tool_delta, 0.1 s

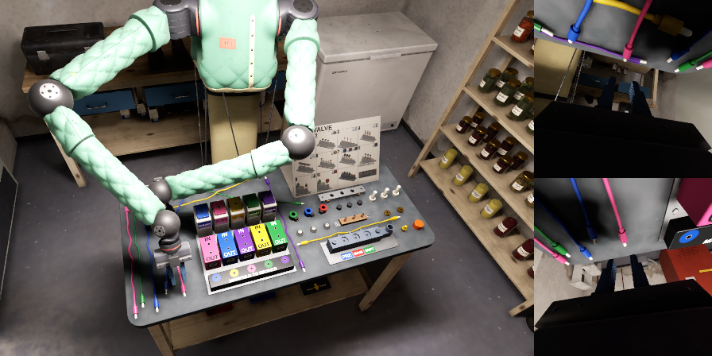R -207 1131 505, 17 87 -47, 94 0 34, 26. L -341 1128 889, -23 71 67, -94 1 -33, 26. Base. Camera 1210, 6 76 65, 100 -8 0

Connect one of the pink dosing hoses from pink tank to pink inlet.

R509500517500500500500 L513501512500501500500 B500500500
